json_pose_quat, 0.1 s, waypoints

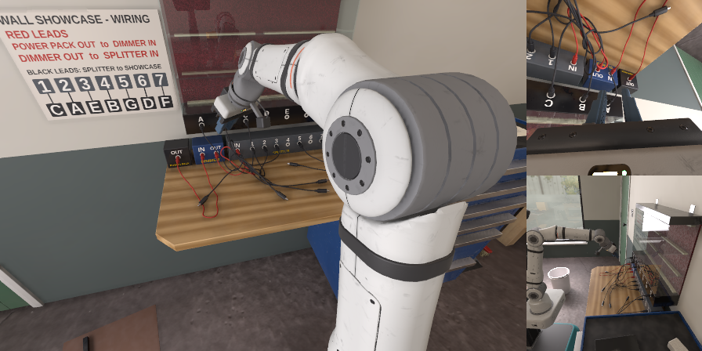R 621 182 206, 46 40 -79, -66 75 0, 23. Base. Camera 10 140 480, 80 -9 -59, -11 -99 0
{"arm": {"position": [0.621, 0.182, 0.206], "rotation": [0.304, -0.334, 0.885, 0.113], "gripper": 0.023}, "base": [0.000, 0.000, 0.000]}

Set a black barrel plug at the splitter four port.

{"arm": {"position": [0.564, 0.228, 0.203], "rotation": [0.240, -0.608, 0.729, 0.202]}, "base": [-0.001, 0.000, 0.000]}
